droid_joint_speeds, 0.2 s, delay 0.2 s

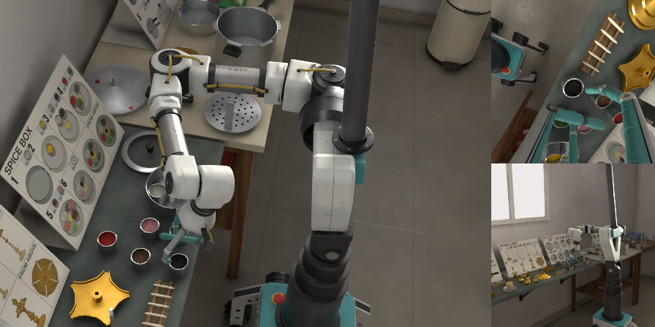R joints 96 7 -88 115 -105 98 -68, 378 105 61, 26 -2 -97, 96 -8 26, 70, tips 0 53 155, 31 18 199, -30 18 199. Torso joints 250. Camera 246 1029 1479, 0 -66 -76, -99 -9 8

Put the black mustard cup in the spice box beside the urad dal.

[0.03, 0.00, -0.02, 0.00, 0.02, -0.02, 0.01, 0.60, 0.000, 0.000, 0.000, 0.000, 0.000, 0.000, 0.000, 0.000, 0.000, -0.001]
